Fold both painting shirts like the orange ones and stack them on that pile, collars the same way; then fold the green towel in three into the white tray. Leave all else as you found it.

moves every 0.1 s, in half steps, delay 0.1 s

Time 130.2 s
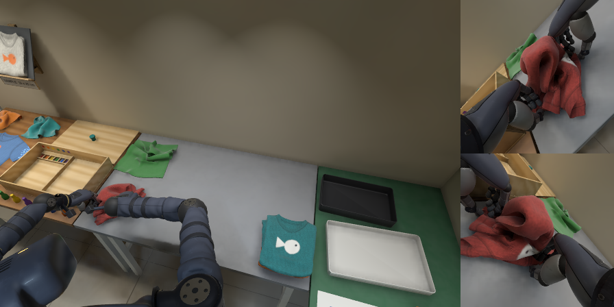C546 R384756405499600503484497599012t516536622i521561624m504564624r487562622l472565610e466692361 L343757408503600506452507413004t517458620i521441623m504438624r487437622l472436609e316690309

Rt501509497i500493498m500496499r500497500l500497500 Lt500495499i500505499m500503500r500503500l500503500
Rm500497500r500497500l500497500 Lt501495499i500506499m500503500r500503500l500503500
Rt500506499i499494499m500497500r500497500l500497500 Lt501494499m500503500r500503500l500503500
Rt500506498m500497500l500497500 Lt500493498i500508498m500503500r500503500l500503500
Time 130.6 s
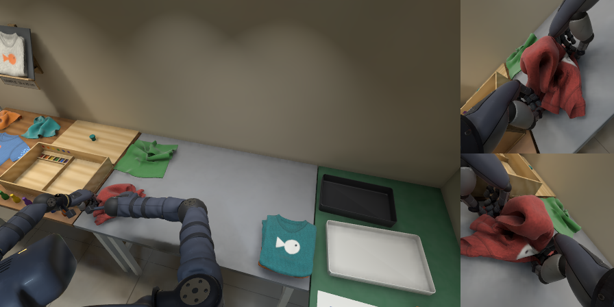C546 R384756405499600503484497599000t517543620i521558623m504559623r487559622l472561609e466692361 L343757408503600506452507413000t517456620i521442624m504441624r487441622l472439609e316690309

Rt500507498i499492498m500497500r500497500l500497500 Lt501492497i500509497m500504499r500503500l500503500
Rt501509497i500491497m500496499r500497500l501497500 Lt501491497r500503500l500503500
Li499510497m500503499
Rt501510496i500490497m500497499r500498500l500498500
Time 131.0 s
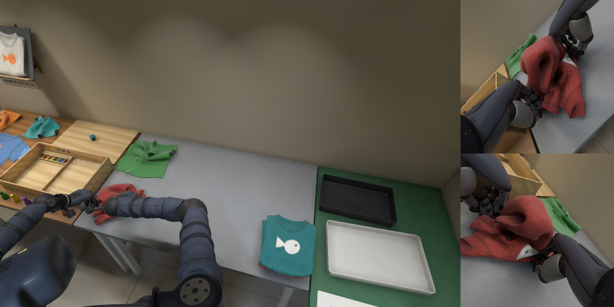C546 R384756405499600503484497599000t516543621i521557624m504557624r487555622l472557609e466692361 L343756408503600506452507413000t517455621i521442625m504445623r487445622l472443609e316690309

Rm500497499 Lt500491497i499511497m500503500r500502499l500501500
Rr500498500 Lt501490496l500502500
Ri499490496m500497499l500499500 Li499512496r500502500
Rt501511496 Lt501488495m501503499r500502500l500502500
Ri499489497l500499500
R500502500 Li500512496m500503499
Rt501512495m501496499r500499500l500499500 Ll500501500
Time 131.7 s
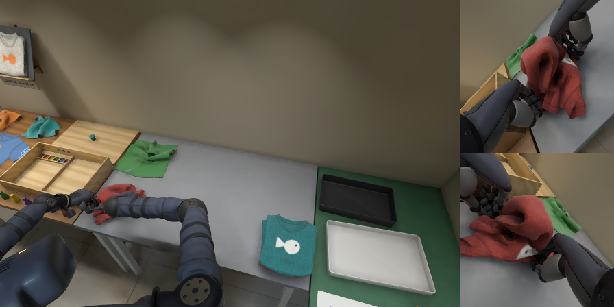C546 R384756405499600503484496599000t517543621i521557625m504555624r487553622l472555609e466692361 L343756407504600506452507413000t516456621i521442625m505446624r487448621l472446609e316690309

Ri499488496r500498500l501498500 L500502500m500504499
R500504500t501513495 Lt501487495i499513496r500501500
Rt501514495m500496499 Ll500501500
Rl500499500 Li498513495m500504498r500501500
Ri499488495r500499500 Lt501486494i498513495r500502500l500502500
R505498497t501515494i499487495m500495498l500499500 L499498498
R512492493 L499490498
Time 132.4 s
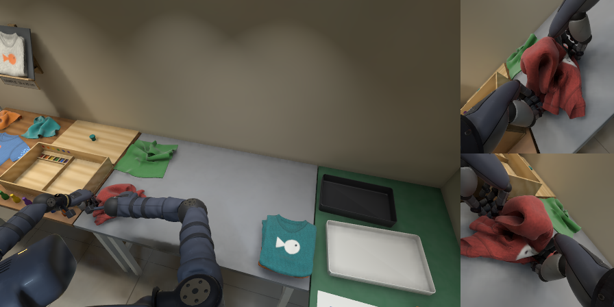C546 R384756405499600504484496599000t516542622i520556626m504554624r487551622l473552609e466692361 L344756407504600506452507413000t516456622i521443626m504447624r487450621l472448609e316690309

R518486491r500499500 L501482497m501504498
R520480487i500486495l500499500 L502476495
R523476483e528482510 L501474493
R523476483e530482509 L503474494e487480498
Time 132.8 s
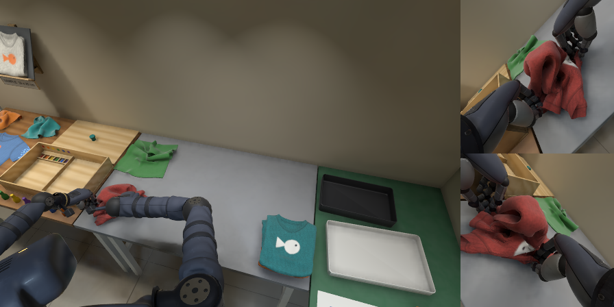C546 R388754403499600504484496599000t516542622i520556626m504553624r487549622l473551609e471691362 L343753407503600506452507413000t516456622i521443626m504447624r487451621l472449609e314689308

R528474485t501516494 L503472494
R531472481 L503468494
R533470480m500495498r500499500 L507468492
R534468480t501516493i499485494 L509466491
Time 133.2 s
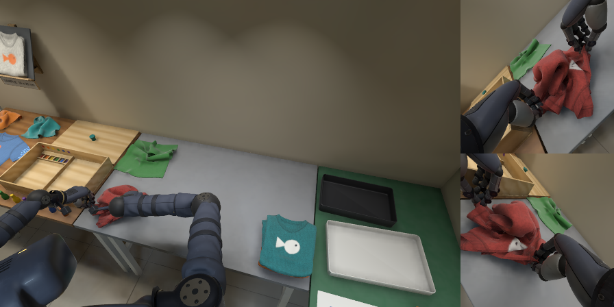C546 R394748400499600504484496599000t516542623i521557626m504553624r487549622l473551609e478688364 L344747405503600506452507413000t516456622i521443626m504447624r487451621l472449609e311685307

R537464480l500499500 L509464491
R540464481m501495498 L510462493
R543464479502500499500 L511462492
R544462477503502501500 L513462491502500499500
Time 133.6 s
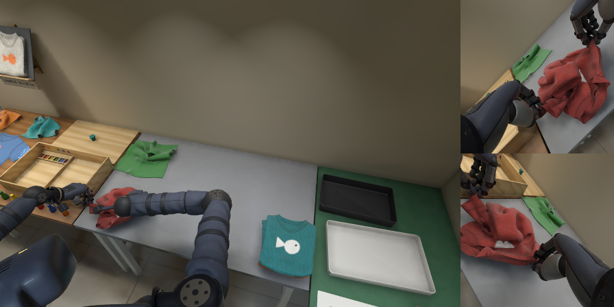C546 R402740395499600504484496599000t516543623i521557626m504553625r487548622l472550609e487685365 L346739404503600506452507413000t516456622i521443626m504447624r487451621l472449609e309681305

R544460477503504501500e545476499 L515460490
R547460477504504500500 L519458490501498497500
R548460479 L521460489501498497500
R548460479502502499500 L524460490504498498500e492476497
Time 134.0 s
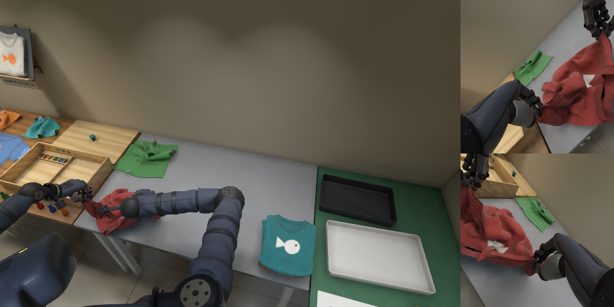C546 R412732390499600507487493599000t516543623i521557626m504553625r487548622l472550609e498681364 L350730401504600508452509412000t516456622i521443626m504447624r487451621l472449609e307677303

R548460479503502501500 L526462489e493480495
R548462479504502500500 L526462489502500499500e496486497
R546462480504504498500 L527464488502500499500e497486499
R544462481502504499500 L527464490502498499500e497484499
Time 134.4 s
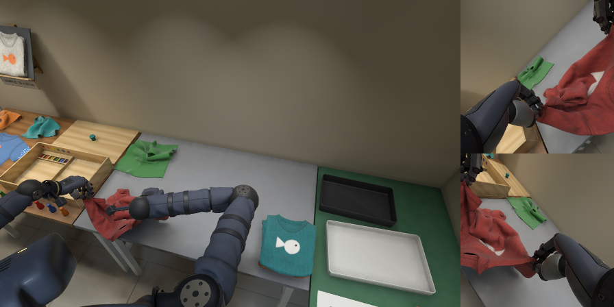C546 R423723386498600510488490599000t516543623i521557626m504553625r487548622l472550609e508676362 L355722399505599509453511412000t516456622i521443626m504447624r487451621l472449609e305673303

R543464482503502501500 L527466490e499486503
R541468483 L527468490502500499500e498486501
R537470485502502499500 L527470490502500499500
R534470487502502499500 L522472491502498499500
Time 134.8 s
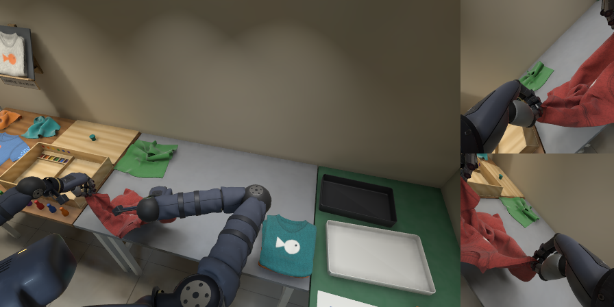C546 R432715382498599512490488599000t516543623i521557626m504553625r487548622l472550609e517673359 L361714397506599511454512412000t516456622i521443626m504447624r487451621l472449609e305670303

R530474489502502499500 L522476491
R528478490 L519480492
R519486492 L512488498502500499500
R506496499500500500500 L504496500
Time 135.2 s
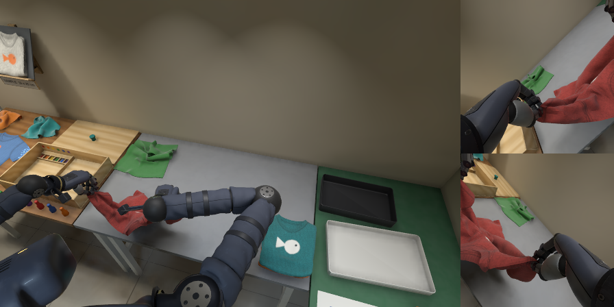C546 R439709380499599514491486599000t516543623i521557626m504553625r487548622l472550609e523670356 L366709395506599512455513412000t516456622i521443626m504447624r487451621l472449609e305668303

R500500500
hold
hold
hold
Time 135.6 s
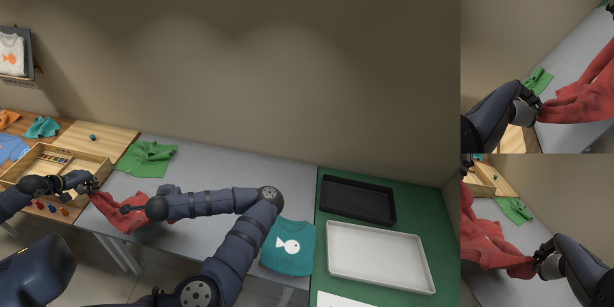C546 R440708380499599514491486599000t516543623i521557626m504553625r487548622l472550609e524669356 L366708395506599513455514412000t516456622i521443626m504447624r487451621l472449609e305668303

L502498499
hold
hold
hold
R517500502 L511500503
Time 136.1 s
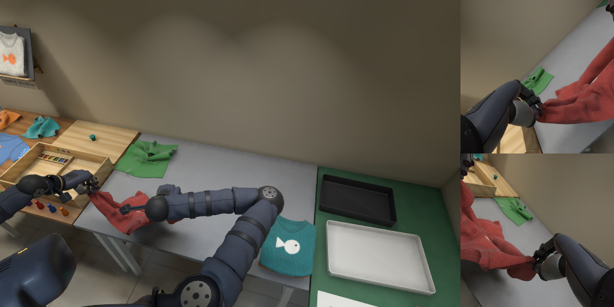C546 R440709380499599514491486599000t516543623i521557626m504553625r487548622l472550609e524669356 L367708395506599513455514412000t516456622i521443626m504447624r487451621l472449609e305668303

R536500504 L521500505
R549502503 L529502507
R555504505 L531504508
R557506506 L530508509
